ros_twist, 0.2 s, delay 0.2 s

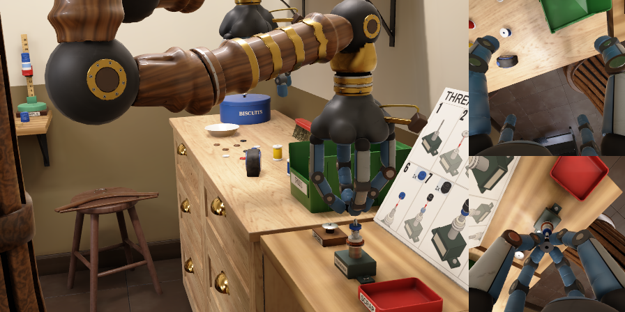R 444 -308 120, 0 0 -100, -84 55 0, 18, tips 0 -19 179, 19 0 178, 0 19 179, -19 0 179. L 586 131 259, 0 0 -100, 0 -100 0, 195, tips 0 110 179, 110 0 179, 0 -110 179, -110 0 179. Camera -255 -940 444, 57 78 -25, 80 -60 -4

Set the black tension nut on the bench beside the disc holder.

right_twist: {linear: {x: -0.013, y: 0.154, z: -0.045}, angular: {x: -0.01, y: 0.00, z: -0.61}}
right_gripper: {position: 0.003}
right_thumb: {thumb_x: 0.000, thumb_y: 0.000, thumb_z: 0.000}
right_index: {index_x: 0.000, index_y: 0.000, index_z: 0.000}
right_middle: {middle_x: 0.000, middle_y: 0.000, middle_z: 0.000}
right_ring: {ring_x: 0.000, ring_y: 0.000, ring_z: 0.000}
left_twist: {linear: {x: 0.000, y: 0.000, z: 0.000}, angular: {x: 0.00, y: 0.00, z: 0.00}}
left_gripper: {position: 0.195}
left_thumb: {thumb_x: 0.000, thumb_y: 0.000, thumb_z: 0.000}
left_index: {index_x: 0.000, index_y: 0.000, index_z: 0.000}
left_middle: {middle_x: 0.000, middle_y: 0.000, middle_z: 0.000}
left_ring: {ring_x: 0.000, ring_y: 0.000, ring_z: 0.000}
